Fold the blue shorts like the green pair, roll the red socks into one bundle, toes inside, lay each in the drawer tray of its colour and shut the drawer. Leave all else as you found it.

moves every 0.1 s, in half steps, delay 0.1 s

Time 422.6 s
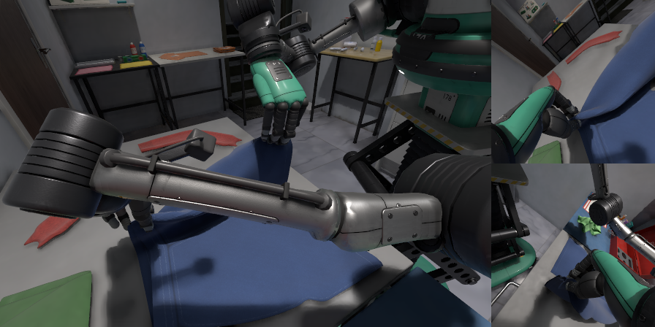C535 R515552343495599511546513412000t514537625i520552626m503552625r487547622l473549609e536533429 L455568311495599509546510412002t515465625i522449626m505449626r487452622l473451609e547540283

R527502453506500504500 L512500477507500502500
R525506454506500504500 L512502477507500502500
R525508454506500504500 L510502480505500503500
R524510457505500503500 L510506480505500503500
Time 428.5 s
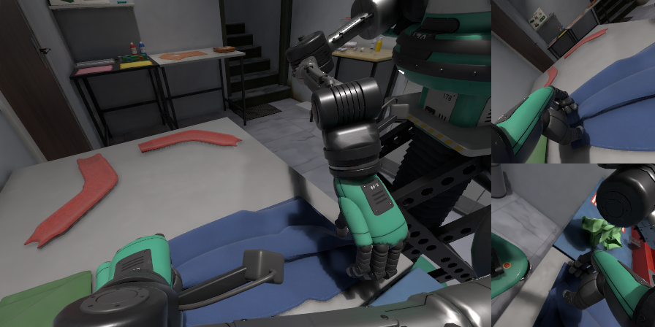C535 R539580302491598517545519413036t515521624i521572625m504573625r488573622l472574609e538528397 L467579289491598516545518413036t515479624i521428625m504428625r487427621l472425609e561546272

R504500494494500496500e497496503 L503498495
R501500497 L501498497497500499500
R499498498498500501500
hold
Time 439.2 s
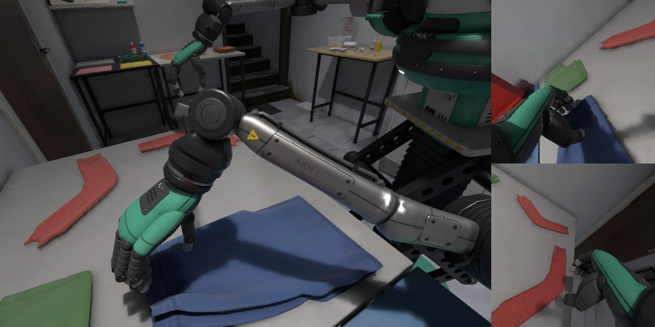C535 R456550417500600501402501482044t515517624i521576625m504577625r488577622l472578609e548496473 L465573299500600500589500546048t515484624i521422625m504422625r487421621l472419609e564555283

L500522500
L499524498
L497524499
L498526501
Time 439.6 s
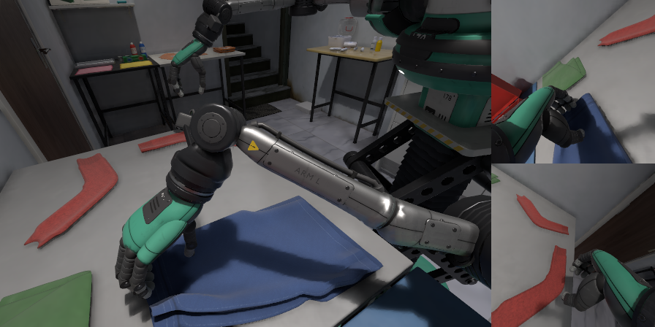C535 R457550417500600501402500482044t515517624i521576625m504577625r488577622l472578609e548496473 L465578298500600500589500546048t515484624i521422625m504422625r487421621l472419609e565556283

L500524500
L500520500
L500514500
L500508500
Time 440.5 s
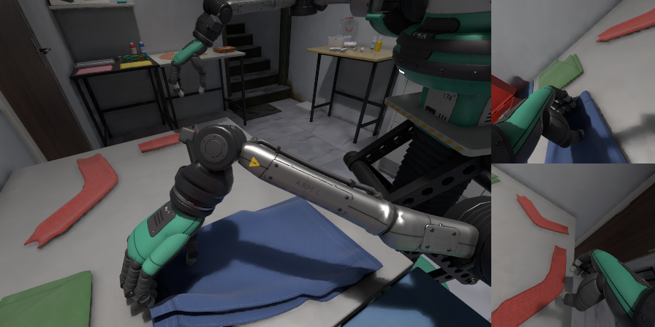C535 R457550417500600501402500482044t515517624i521576625m504577625r488577622l472578609e548496473 L465582298499600500589501546046t515483625i521423626m504423625r487423621l472421609e567557284

L508506504t500495500i500506500m500505500r500505500l500505500
L508506504t500495500m500504500r500505500l500505500
Li500505500m500504500r500505500l500505500
L507506502t500495500i500506500m500504501r500505500l500505500
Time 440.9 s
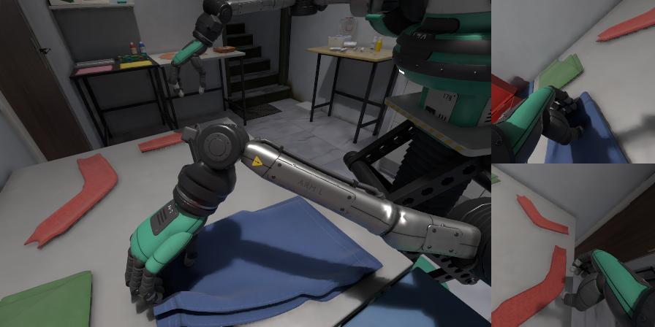C535 R457550417500600501402500482044t515517624i521576625m504577625r488577622l472578609e548496473 L466582299499600500589501546035t515477625i521428626m504428625r487429621l472428609e567557284

L507506502t500495500i500506500m500504501r500505500l500505500
L509506503t500494500i500507500m500505500r500505500l500505500
Lt500494500i500507500m500506500r500505500l500505500
L507508502t500494500i500508500m500505500r500505500l500505500
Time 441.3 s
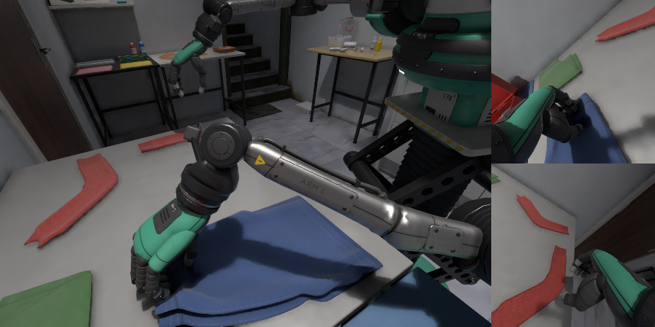C535 R457550417500600501402500482044t515517624i521576625m504577625r488577622l472578609e548496473 L467582300499600500589501546025t515472625i521434626m504433625r487435621l472434609e568557284

L507508502t500493499i500508499m500505500r500505500l500505500
L508508504t500493499i500509499m500505500r500505500l500505500
L508508504t500493499i500509499m500505500r500505500l501505500
L508508504t500493499i500503499m500505500r500505500l501506500
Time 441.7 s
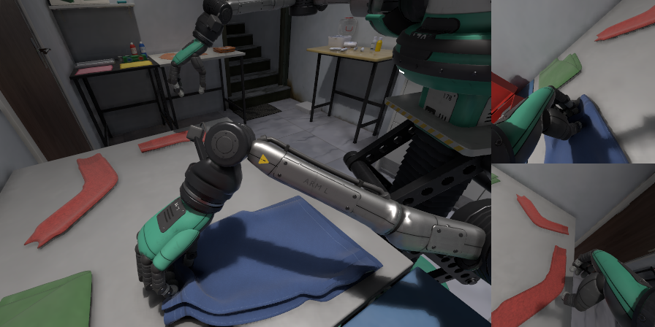C535 R457550417500600501402500482044t515517624i521576625m504577625r488577622l472578609e548496473 L468582300499600500589501546014t515468625i521440626m504439625r487441622l472440609e569558283

L508508504t500498499m500505500r500505500l500505500
Lm500506500r500506500l500505500
Lt500495499i500504499m500501499r500504500l500502500
Lt501483495i500509497m500503498
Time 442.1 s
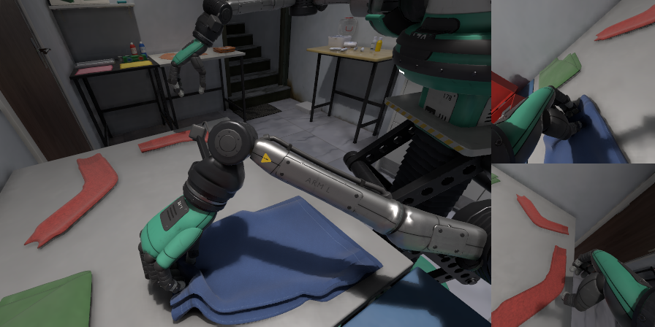C535 R457550417500600501402500482044t515517624i521576625m504577625r488577622l472578609e548496473 L468582300499600500589501546013t515469625i521441626m504442626r487446622l472446609e569558283

Lt503471489i499515494m500505496l500499500
Lt504465484i499519492m500508496
hold
hold
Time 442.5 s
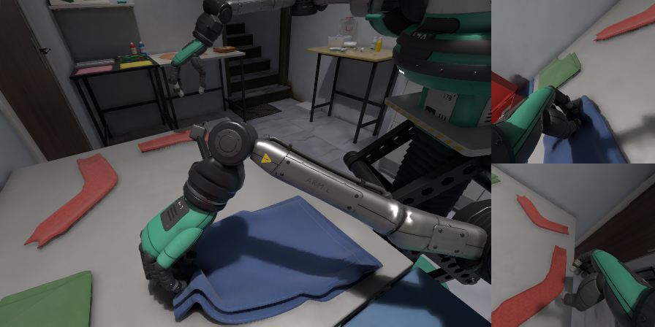C535 R457550417500600501402500482044t515517624i521576625m504577625r488577622l472578609e548496473 L469582300499600500589501546005t516463624i521443625m504444624r487447622l472446609e569558284

hold
Ll500501500
L502502499
L502496499501500497500
L503486501
L503474501503500495500m501507497
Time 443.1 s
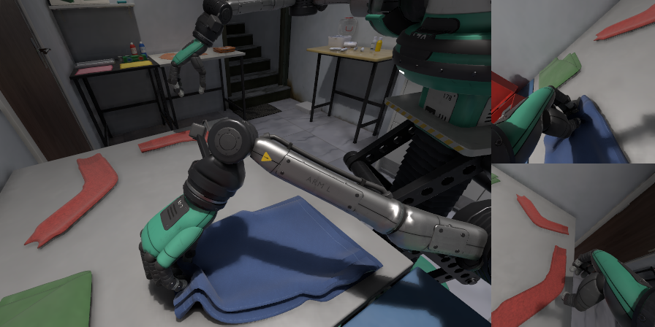C535 R457550417500600501402500482044t515517624i521576625m504577625r488577622l472578609e548496473 L469581300500600501589500546004t517461623i522442626m503443624r487447622l472447609e569558283

L505462503503500495500
L508454504503500495500i498519492e481488494
L513452508502500493500
L518452509504500492500
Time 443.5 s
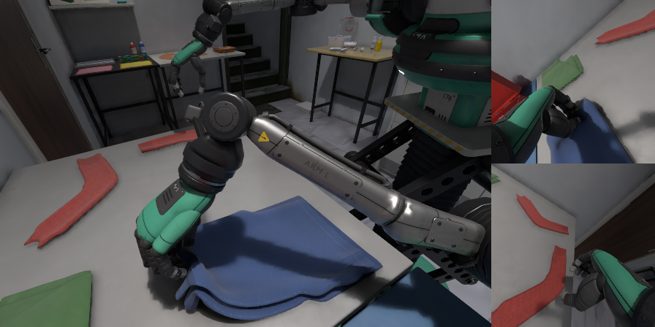C535 R457550417500600501402501482044t515517624i521576625m504577625r488577622l472578609e548496473 L471573301504600502589496546003t516460623i521442626m504443624r487448622l472447609e565556283

L523454512
L525456513503500495500t503472486
L530460515503500495500
L533464517503500495500
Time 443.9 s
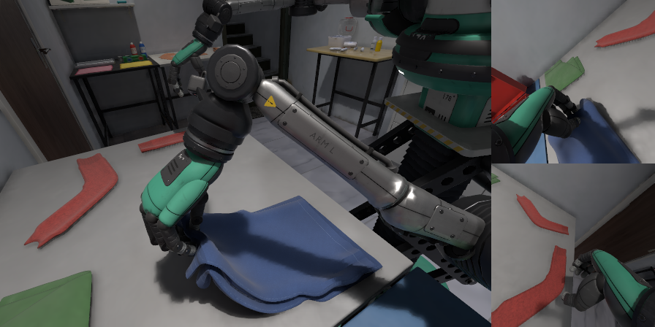C535 R457550417500600501402500482044t515517624i521576625m504577625r488577622l472578609e548496473 L476564304507600504589492546003t516460623i520442626m504443624r487448622l472447609e564555283

L535468518503500495500
L536470520503500495500
L538472521503500495500
L541476522503500495500
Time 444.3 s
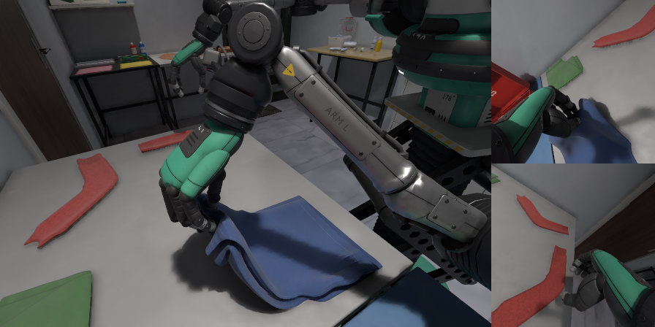C535 R456550417500600501402501482044t515517624i521576625m504577625r488577622l472578609e548496473 L483558308510599506588489545003t516460623i520442626m504443624r487448622l472447609e564555284

L541480522e504500499
L540482525e502478460
L542486524e499456425
L545490523e497448421
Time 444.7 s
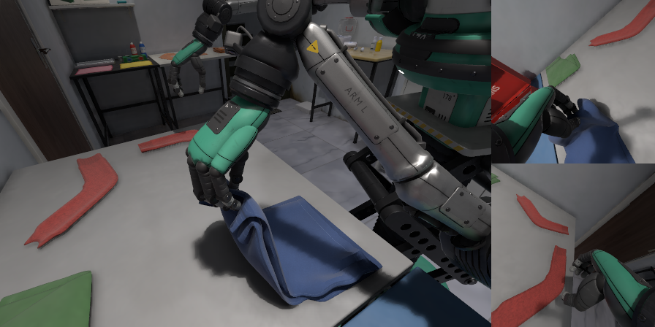C535 R456550417500600501402500482044t515517624i521576625m504577625r488577622l472578609e548496473 L492555313511599506588488546003t516460623i520442626m504443624r487448622l472447609e564552277

L545494523e500454437
L546496525e502462453
L546500525e505470463
L546504525502500499500e505474469
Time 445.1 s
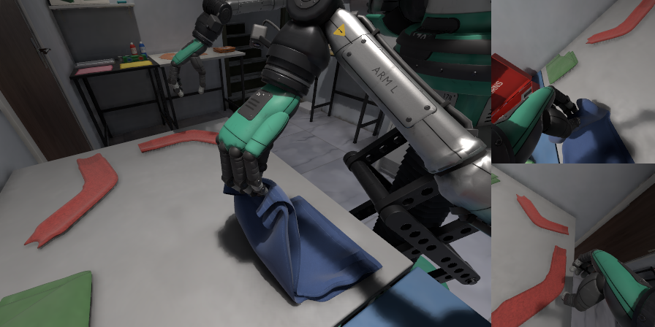C535 R457550417500600501402501482044t515517624i521576625m504577625r488577622l472578609e548496473 L501555317511599506588487546003t516460623i520442626m504443624r487448622l472447609e565544266

L541506522e505480475
L536510520500500500500e505486482
L528510516e503492489
L521506512e504496492
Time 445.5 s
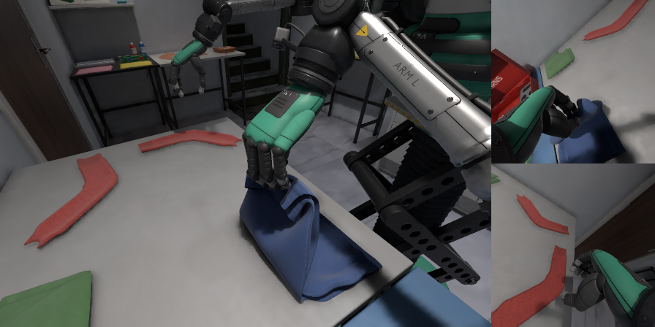C535 R457550416500600501402501482044t515517624i521576625m504577625r488577622l472578609e548496473 L508556321511599506588488546003t516460623i520442626m504443624r487448622l472447609e565541263

L515504508500500500500e503500497
hold
hold
hold
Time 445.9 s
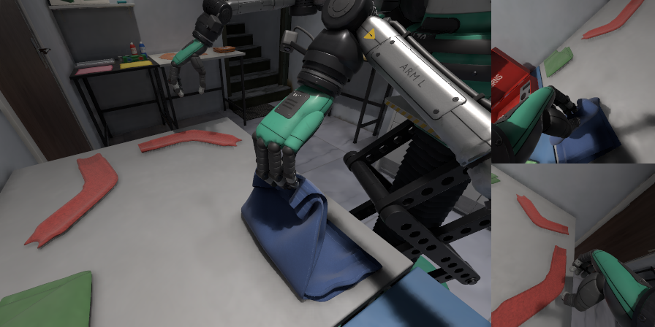C535 R457550416500600501402501482044t515517624i521576625m504577625r488577622l472578609e548496473 L511557322511599506588488546003t516460623i520442626m504443624r487448622l472447609e566540262

hold
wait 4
L506502504
L515506508e503498495
L525514513e506500494
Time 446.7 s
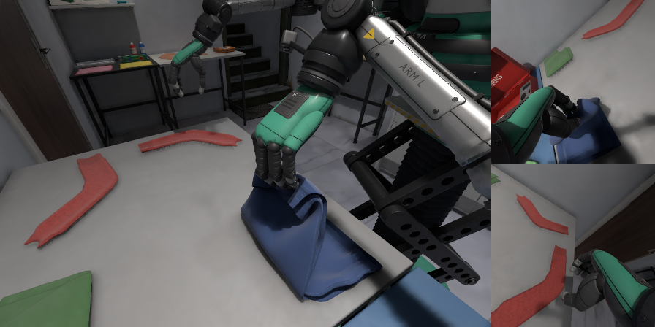C535 R456550417500600501402500482044t515517624i521576625m504577625r488577622l472578609e548496473 L511558323511599506588488546003t516460623i520442626m504443624r487448622l472447609e566540262

L530520515e509502495
L531524517
L530528515501500502500
L528532516499500503500
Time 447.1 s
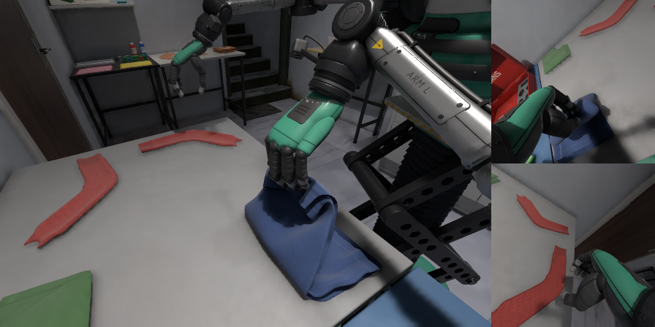C535 R457550417500600501402500482044t515517624i521576625m504577625r488577622l472578609e548496473 L517562326510599506588488546003t516460623i520442626m504443624r487448622l472447609e568542261

L526534515497500503500
L523536513497500503500
L520538510499500503500
L517540507499500503500
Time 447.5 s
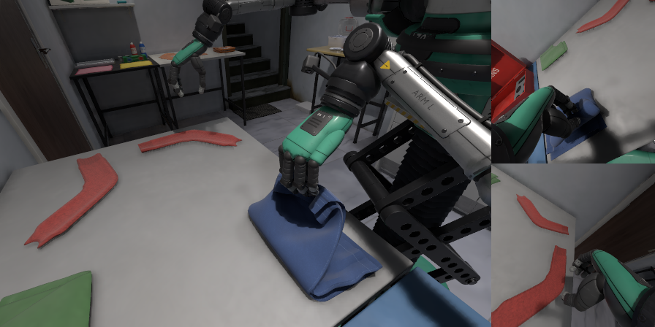C535 R456550417500600501402500482044t515517624i521576625m504577625r488577622l472578609e548496473 L522569328508600504588491546003t516460623i520442626m504443624r487448622l472447609e572544262

L515540508
L510532505499500503500
L508524504
hold
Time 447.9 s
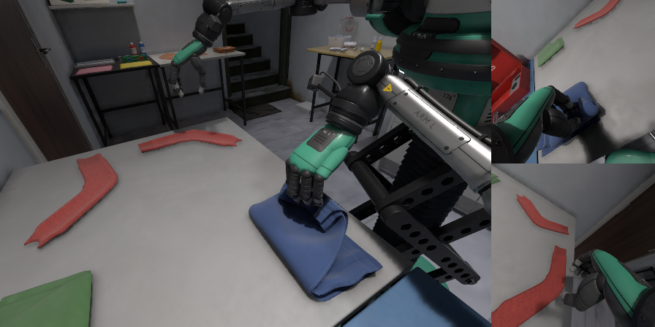C535 R457550417500600501402500482044t515517624i521576625m504577625r488577622l472578609e548496473 L525576329507600503588492546003t516460623i520442626m504443624r487448622l472447609e574545262

L503504501
L500500500
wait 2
L495494497
L492488494502500499500
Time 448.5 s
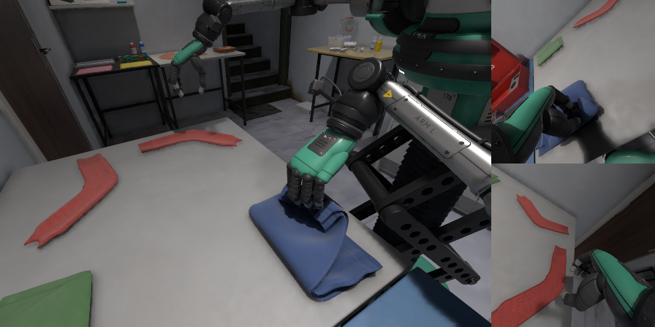C535 R457550417500600501402500482044t515517624i521576625m504577625r488577622l472578609e548496473 L525578330506600503588493546003t516460623i520442626m504443624r487448622l472447609e575545261

L487488494501500497500
L487492494501500497500
L487498494501500497500
L489504493
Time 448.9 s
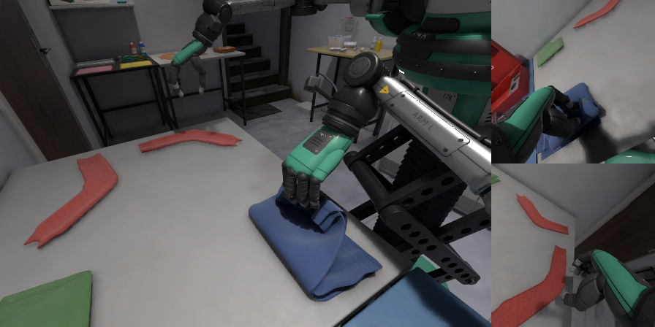C535 R457550417500600501402500482044t515517624i521576625m504577625r488577622l472578609e548496473 L522576328508600504588491546003t516460623i520442626m504443624r487448622l472447609e574544261

L489510493501500497500
L489512493
L492508496
L497504499
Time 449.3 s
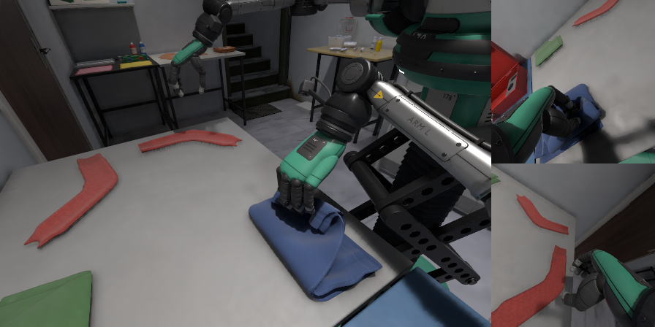C535 R457550417500600501402500482044t515517624i521576625m504577625r488577622l472578609e548496473 L520578327509599505588489546003t516460623i520442626m504443624r487448622l472447609e574544260

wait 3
Lt502476489i500516494m500505498r500498500l500498500
L500498500501500497500t500493497i500503498m500496500r500489501l499492501
L500498500503500495500t499514501i500488500m500487501r500484500l499480500
L498498501503500495500t498521501i500485499m500487500r501483499l499480500
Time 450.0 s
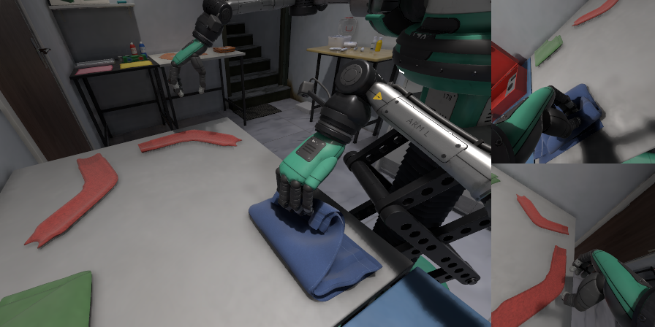C535 R457550417500600501402500482044t515517624i521576625m504577625r488577622l472578609e548496473 L520578327510599506588488546006t516461623i521440626m504440625r487442623l472441610e574544260

L500498500504500492500t499523501i500483500m500485501l501486499
L500496500504500492500t499516500i500492500m500492500r500491500l501493499
L500496500504500492500t500505500
L501498502504500492500t500499500
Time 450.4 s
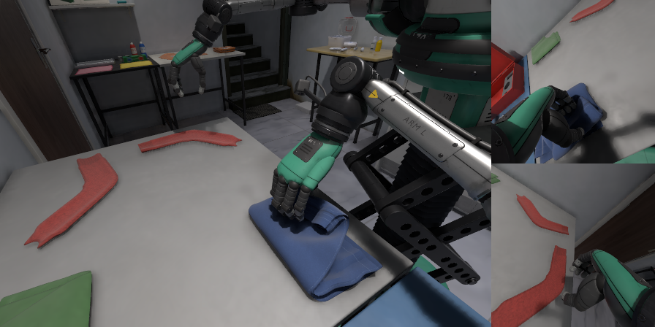C535 R456550417500600501402500482044t515517624i521576625m504577625r488577622l472578609e548496473 L520577327515599508587483546046t515485624i521424625m504425625r488426622l472423609e574544261

L501498502504500492500t500497500e492494496
L503498501506500492500
L502498499506500492500
L502500499504500492500t500499500
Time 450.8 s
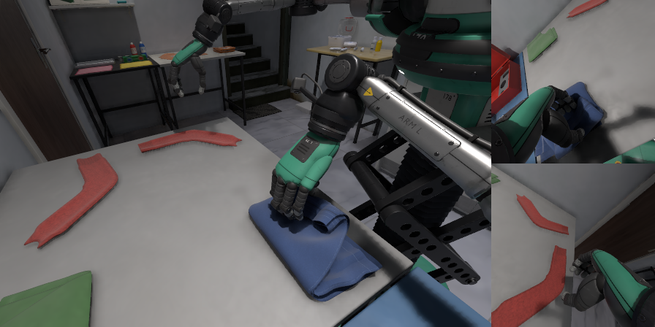C535 R456550417500600501402501482044t515517624i521576625m504577625r488577622l472578609e548496473 L521577328520597511586477545044t515482624i521424625m504424625r487424622l472422609e573543260

L503500501504502492500
L503498501504500492500
L503498501504500492500
L503500501504500492500
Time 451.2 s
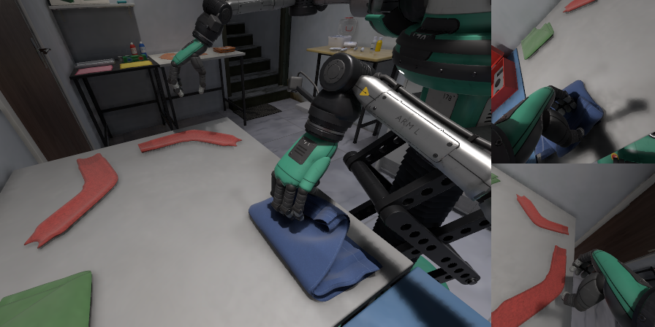C535 R457550417500600501402500482044t515517624i521576625m504577625r488577622l472578609e548496473 L521577328525596514585472544043t515482624i521424625m504424625r487424622l472422609e573543260

L505500503504500492500
L507500502504500492500
L510500505504500492500
L513500508503500495500
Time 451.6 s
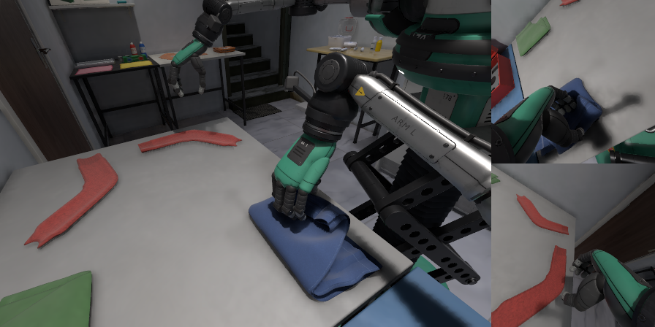C535 R456550417500600501402500482044t515517624i521576625m504577625r488577622l472578609e548496473 L522577329530594516583466543043t515482624i521424625m504424625r487424622l472422609e573544261

L518498511503500495500
L523498512503500495500
L523498512503500495500
L523500512503500495500e499496496
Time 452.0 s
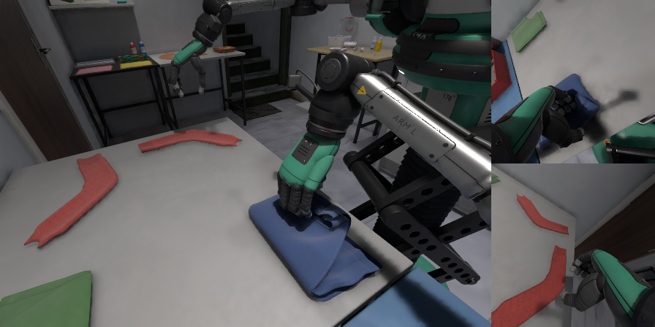C535 R457550417500600501402500482044t515517624i521576625m504577625r488577622l472578609e548496473 L526576331534592518582461543043t515482624i521424625m504424625r487424622l472422609e573545261

L523500512e494490494
L520500510501500497500e494488494
L520500510503500495500e494492496
L518498511e494492496
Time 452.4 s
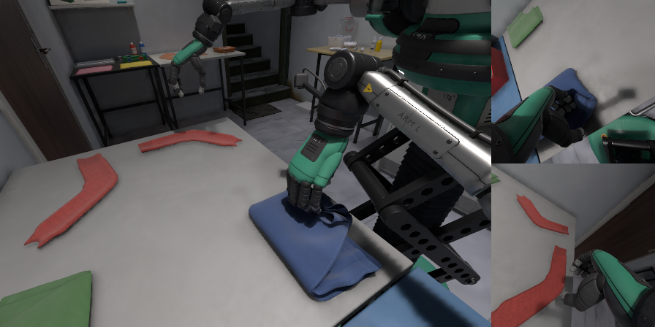C535 R457550417500600501402501482044t515517624i521576625m504577625r488577622l472578609e548496473 L530577333536591519581459542043t515482624i521424625m504424625r487424622l472422609e573543261

L518500509e494492496
L515500508501502497500e494492496
L513500506e497496497
L508498506501500497500
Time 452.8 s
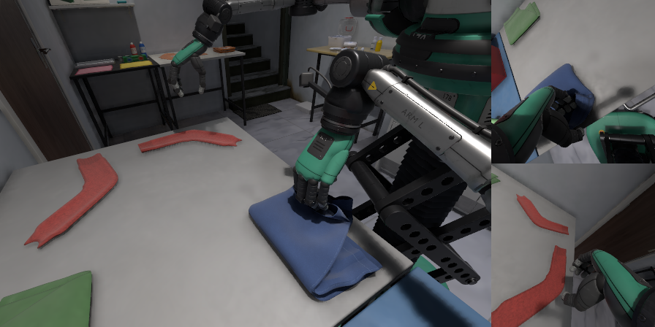C535 R457550417500600501402501482044t515517624i521576625m504577625r488577622l472578609e548496473 L534577335538590520580457541043t515482624i521424625m504424625r487424622l472422609e571542260

hold
hold
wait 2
L501500504502500499500
L503500510e490494501
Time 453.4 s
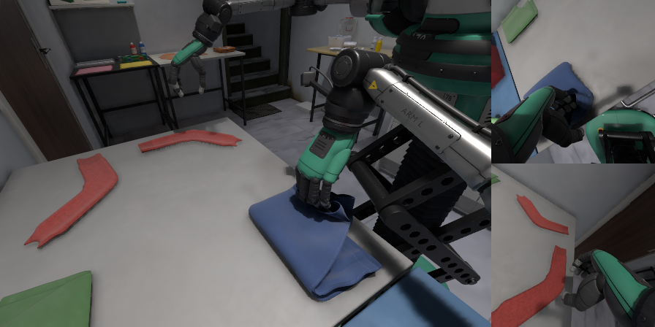C535 R457550417500600501402500482044t515517624i521576625m504577625r488577622l472578609e548496473 L535576335539590521580456541043t515482624i521424625m504424625r487424622l472422609e571542260

L504500518501500497500e483494506
L506500523503500495500e480496511
L508500525503500495500e483500512
L511500522503500495500e482500510
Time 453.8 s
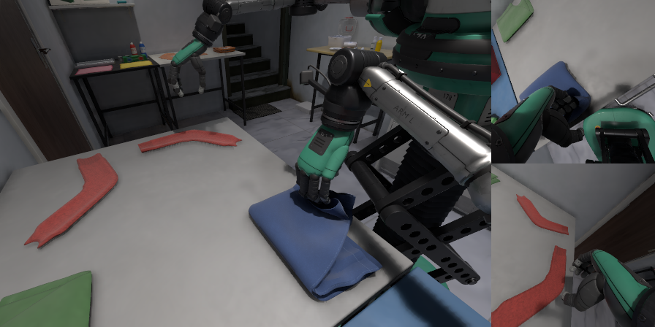C535 R456550417500600501402500482044t515517624i521576625m504577625r488577622l472578609e548496473 L536576339541589522579454541043t515482624i521424625m504424625r487424622l472422609e568541261

L514500523504500494500e484500509
L516500522504500494500e486500509
L515498520504500492500e487498506
L518498517504500492500e489496506
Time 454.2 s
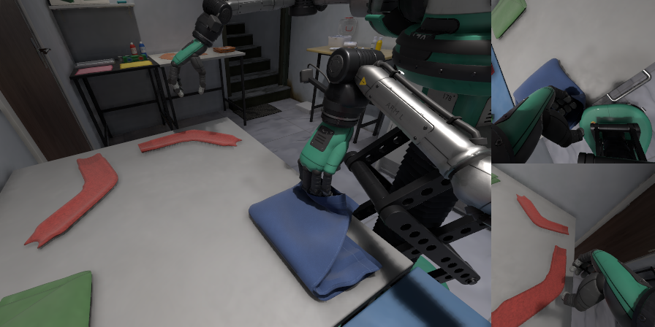C535 R456550416500600501402500482044t515517624i521576625m504577625r488577622l472578609e548496473 L539577343544587524577450540043t515482624i521424625m504424625r487424622l472422609e565541263

L518498517504500492500e490494503
L520498515504500494500e490494501
L516498512503502495500e491492499
L513498506503500495500e493492498
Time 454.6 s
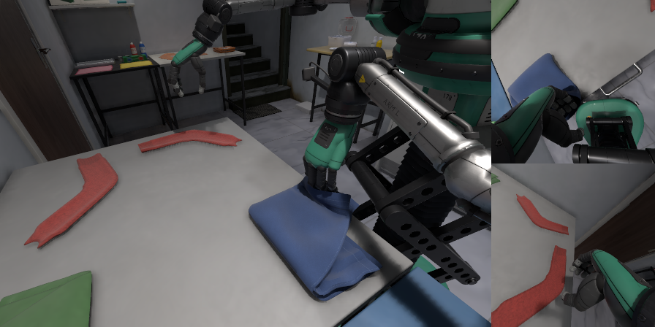C535 R457550417500600501402500482044t515517624i521576625m504577625r488577622l472578609e548496473 L543576347548584526574445539043t515482624i521424625m504424625r487424622l472422609e563540264

L508498504501500497500
hold
hold
hold
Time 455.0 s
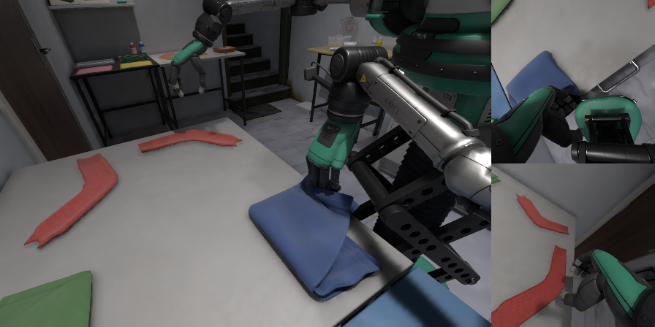C535 R457550417500600501402500482044t515517624i521576625m504577625r488577622l472578609e548496473 L544576347549583526574444538043t515482624i521424625m504424625r487424622l472422609e562539264

L506498504501500497500e496496499
L513496508e491492499
L520492510503500495500e487486498
L523486512503500495500e482480497
L520476508503502495500e478474497
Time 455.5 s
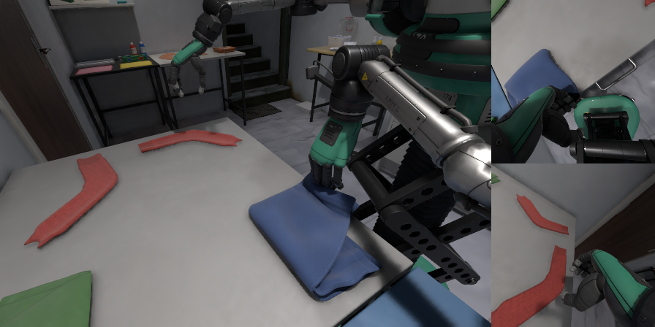C535 R457550417500600501402500482044t515517624i521576625m504577625r488577622l472578609e548496473 L547575349551581527572442538043t515482624i521424625m504424625r487424622l472422609e560537263

L513466506503502497500e474468498
L506462504501500497500e473466496
L501462504e472462499
L498462501500500500500e474460498
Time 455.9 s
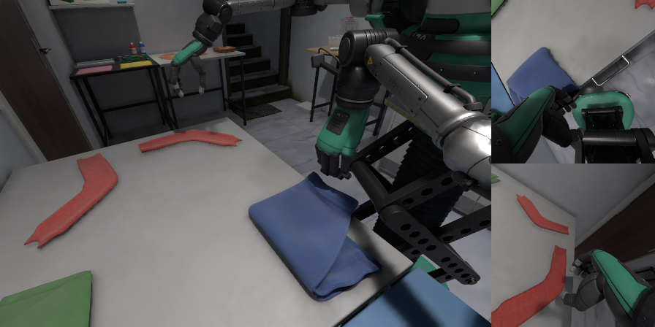C535 R457550417500600501402501482044t515517624i521576625m504577625r488577622l472578609e548496473 L550569350553580528571440537043t515482624i521424625m504424625r487424622l472422609e556532263

L494462500e476458497
L489462499e477458499
L485464501499500503500e480466502
L487472498e485474501
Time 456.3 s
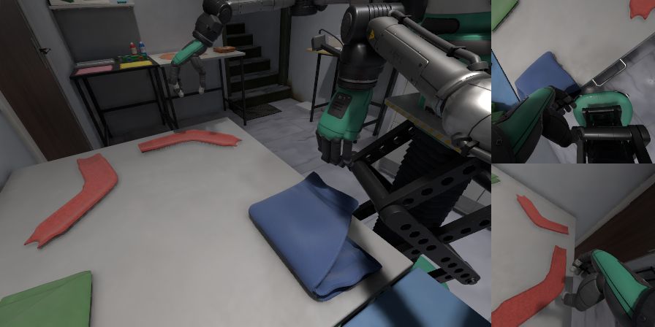C535 R456550417500600501402500482044t515517624i521576625m504577625r488577622l472578609e548496473 L548561350553580528571441537043t515482624i521424625m504424625r487424622l472422609e550522263

L491478499e491480499
L495488497e497486497
hold
L500500500
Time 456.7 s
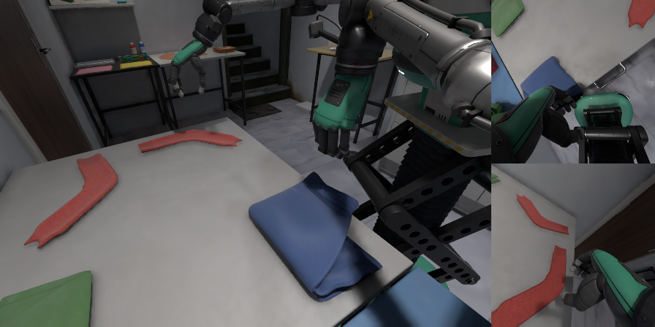C535 R456550417500600501402500482044t515517624i521576625m504577625r488577622l472578609e548496473 L546557350552581527572441537043t515482624i521424625m504424625r487424622l472422609e549519262

hold
hold
B501498502
B505491509
B510480519
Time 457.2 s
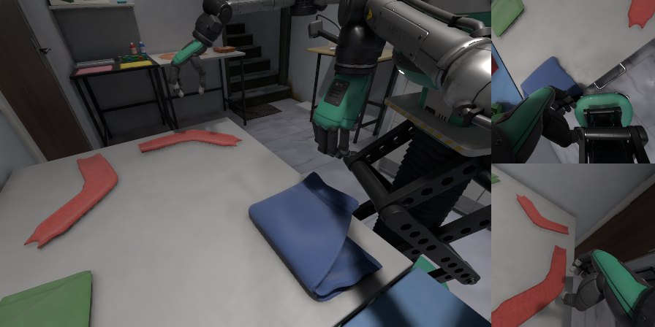C535 R456550416500600501402500482044t515517624i521576625m504577625r488577622l472578609e546496474 L546557350552581528572441538043t515482624i521424625m504424625r487424622l472422609e549519263

B516469530
B522459539
B527451547
B530445553
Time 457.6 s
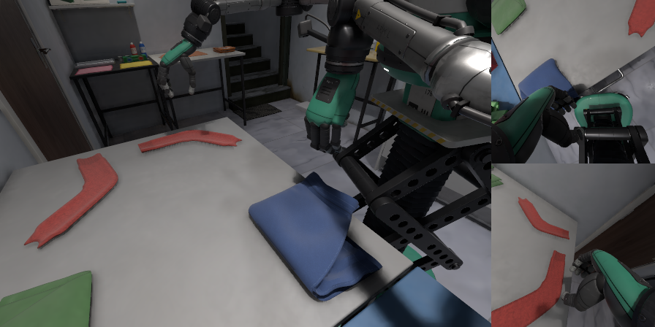C535 R447549415500600501403500475044t515517624i521576625m504577625r488577622l472578609e534496479 L542557356549581532569441543043t515482624i521424625m504424625r487424622l472422609e551519269

B533442558
B535439561
B535439561
B533440558
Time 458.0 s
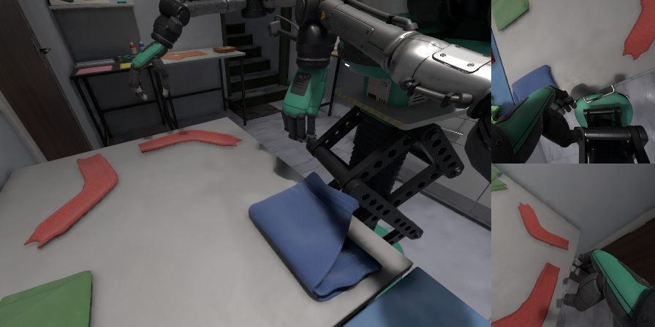C535 R425549411500600501409500458044t515517624i521576625m504577625r488577622l472578609e495496490 L529557370543581540560441554043t515482624i521424625m504424625r487424622l472422609e553519288

B531444554
B527450549
B523459541
B517468531
